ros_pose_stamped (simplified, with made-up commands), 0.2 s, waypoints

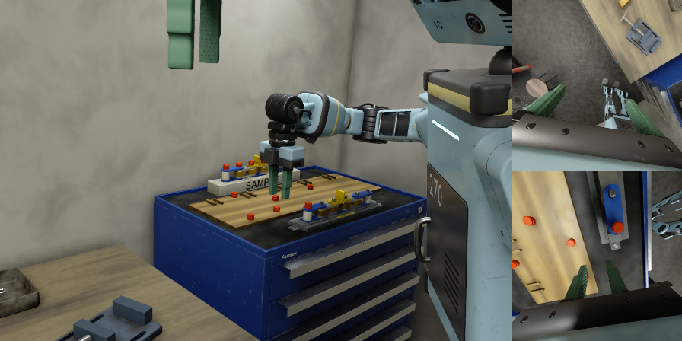R 383 -352 1045, -1 1 -100, -75 67 1, 33. L 440 362 1399, 0 0 -100, 0 -100 0, 110. Base. Camera 331 850 1418, 9 -96 -26, -99 -11 6
right_pose: {position: {x: 0.3827, y: -0.3524, z: 1.0452}, orientation: {x: 0.409, y: -0.913, z: -0.005, w: 0.002}}
right_gripper: {position: 0.0330}
left_pose: {position: {x: 0.4400, y: 0.3617, z: 1.3987}, orientation: {x: -1.000, y: 0.000, z: 0.001, w: 0.001}}
left_gripper: {position: 0.1100}
base: {forward: 0.0000, left: 0.0000, turn_left: 0.000}

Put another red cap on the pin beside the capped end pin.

right_pose: {position: {x: 0.4485, y: -0.3421, z: 1.0113}, orientation: {x: 0.409, y: -0.912, z: 0.002, w: -0.001}}
left_pose: {position: {x: 0.4394, y: 0.3614, z: 1.3996}, orientation: {x: -1.000, y: 0.000, z: 0.000, w: 0.000}}
base: {forward: -0.0002, left: 0.0001, turn_left: 0.000}
